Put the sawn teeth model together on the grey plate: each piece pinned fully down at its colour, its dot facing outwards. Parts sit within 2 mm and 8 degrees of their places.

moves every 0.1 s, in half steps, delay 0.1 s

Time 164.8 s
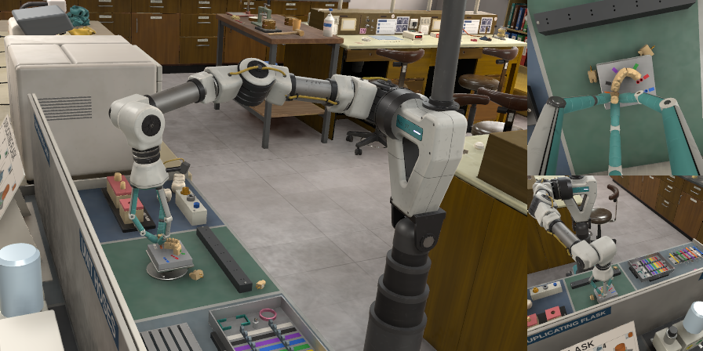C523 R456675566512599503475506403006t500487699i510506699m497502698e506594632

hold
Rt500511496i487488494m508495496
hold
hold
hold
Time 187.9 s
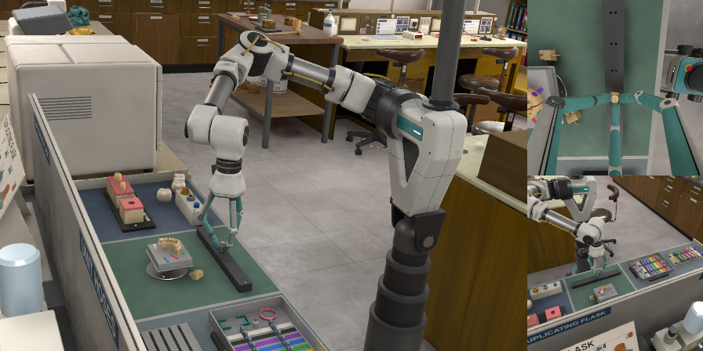C523 R495682575500600500600500491005t500487698i509506699m498501698e505581659

R491404496500512500500
R477412493500528500500
R458430488502548499500
R436454482503572498500
R414474476503594498500
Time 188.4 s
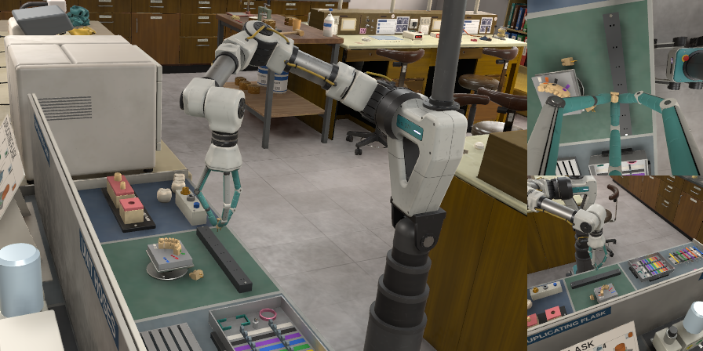C523 R491666574501600500597499474005t500487698i509506699m498501698e507574660

R399488471503612498500
R389496470503624498500e499518431
R386498468504628500500
R386498468504626500500
R394500470505618501500
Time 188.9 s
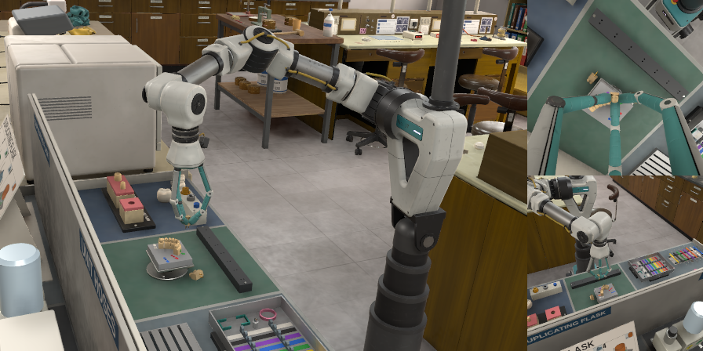C523 R470664569504600502550499413005t500487698i509506699m498501698e507576649

R408506473505604501500i489490495
R428520480504582502500e497570432
R451534487504558502500
R471542494501536502500
R486536496
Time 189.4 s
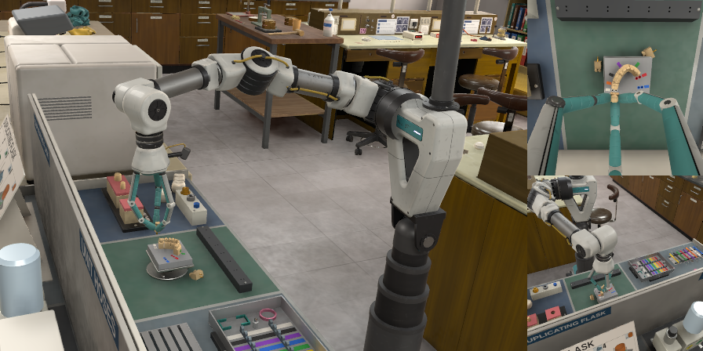C523 R454668565505600502490503401005t500487698i509506699m498501698e507587633

R496524498
hold
hold
hold
hold
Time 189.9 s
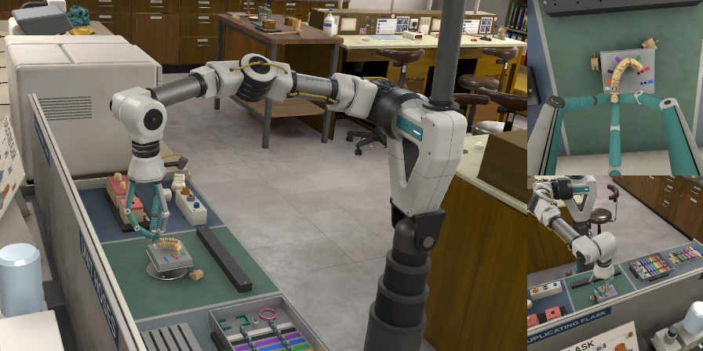C523 R452672564505600502485502401005t500487698i509506699m498501698e507591632

R504500500502500499500m509495496
R504502500502500496500
R504508500504498491500
R503512498505498488500
R506512499505496488500
R506508499504498491500
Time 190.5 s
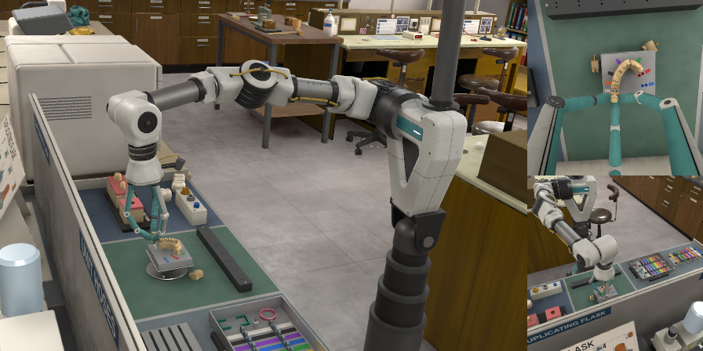C523 R453673564509600503486505401005t500487698i509506699m498501698e507594628

R506506499
R504504500
R504508500
R505512501i490489495
R505512501501500502500
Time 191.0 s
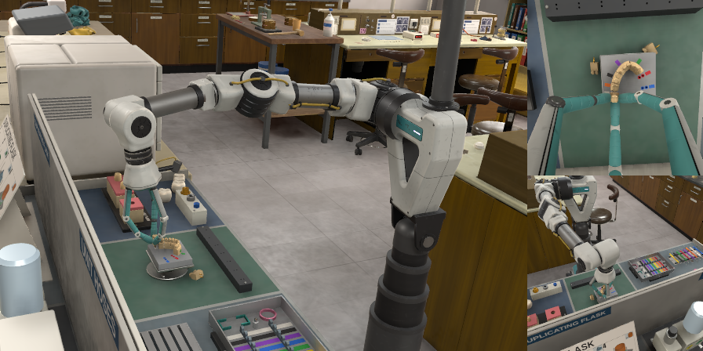C523 R453675564513599505487507401005t500487698i509506699m498501698e508599624

R505510501
hold
R503508501
Ri489489495m507495497
hold
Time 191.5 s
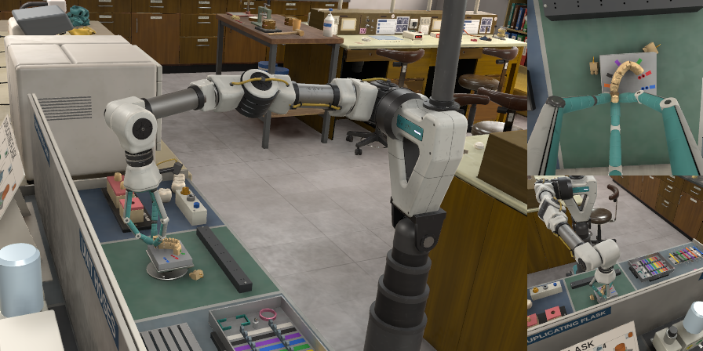C523 R453676564512599505487507401005t500487698i510506699m499501698e508599624

hold
R505508504498500501500t500514495i483486492m512492495
R503510505497502502500t500515494i482485491m513491494
R502514508492506502500
R502518508490510503500i481485491
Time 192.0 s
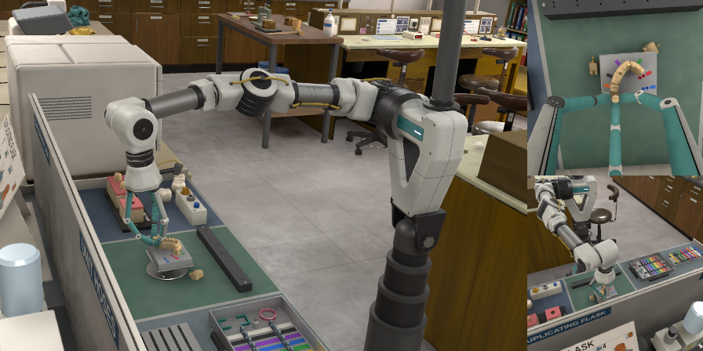C523 R453677564512599504486506401004t500488698i510506699m499501698e508598625

R503520510489510502500
R504520507492508502500
R505512504494504501500
R504504502i483482491
R505498501
